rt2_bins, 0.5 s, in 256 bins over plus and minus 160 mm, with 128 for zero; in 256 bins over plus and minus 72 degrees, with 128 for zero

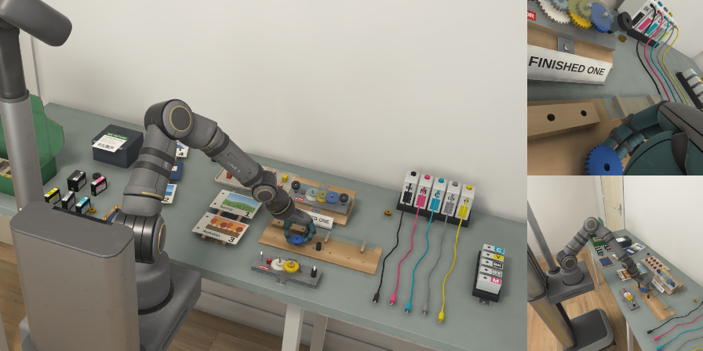R 463 -251 26, 0 0 -100, 51 -86 0, 28, tips 13 18 104, 20 59 105, 6 59 105. Base. Camera -894 -551 1166, 79 24 -56, 33 -94 7

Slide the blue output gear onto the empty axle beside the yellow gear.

0 108 118 143 128 128 147 211 128 128 128 128 128 128 128 128 128 128 128 128
